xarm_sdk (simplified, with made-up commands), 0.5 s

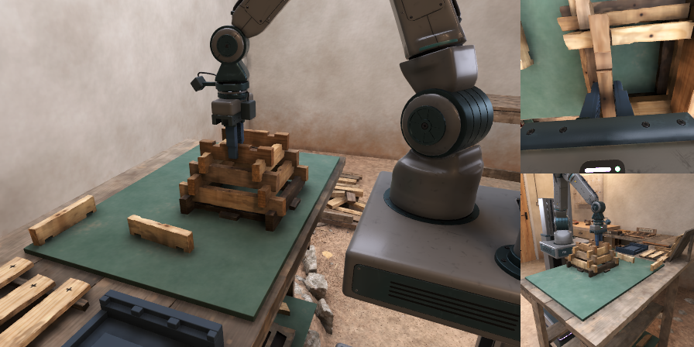R 461 29 155, -1 1 -100, 6 -100 -1, 18. Base. Camera 88 676 423, 40 -83 -40, -90 -43 -2
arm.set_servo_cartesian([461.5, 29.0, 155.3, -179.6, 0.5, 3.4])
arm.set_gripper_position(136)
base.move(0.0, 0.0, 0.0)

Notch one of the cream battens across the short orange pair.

arm.set_servo_cartesian([461.5, 29.1, 163.5, -179.6, 0.5, 3.4])
arm.set_gripper_position(337)
base.move(0.1, 0.0, 0.0)
